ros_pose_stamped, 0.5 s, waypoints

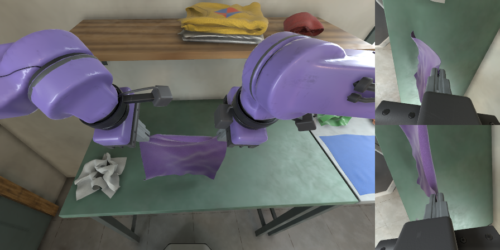R 360 -83 228, 35 12 -93, 94 0 35, 2. L 360 104 227, 35 -15 -93, 94 0 35, 2. Base. Head 0 48. Camera 128 1 519, 67 0 -74, 0 -100 0
right_pose: {position: {x: 0.3604, y: -0.0829, z: 0.2281}, orientation: {x: 0.686, y: 0.703, z: 0.169, w: 0.083}}
right_gripper: {position: 0.0020}
left_pose: {position: {x: 0.3604, y: 0.1040, z: 0.2269}, orientation: {x: 0.702, y: 0.686, z: 0.074, w: 0.177}}
left_gripper: {position: 0.0021}
base: {forward: 0.0000, left: 0.0000, turn_left: 0.000}
head: {pan: 0.000, tilt: 0.837}

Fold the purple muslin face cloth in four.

right_pose: {position: {x: 0.3582, y: -0.0740, z: 0.2388}, orientation: {x: 0.675, y: 0.710, z: 0.179, w: 0.090}}
right_gripper: {position: 0.0016}
left_pose: {position: {x: 0.3538, y: 0.1134, z: 0.2378}, orientation: {x: 0.692, y: 0.693, z: 0.089, w: 0.181}}
left_gripper: {position: 0.0007}
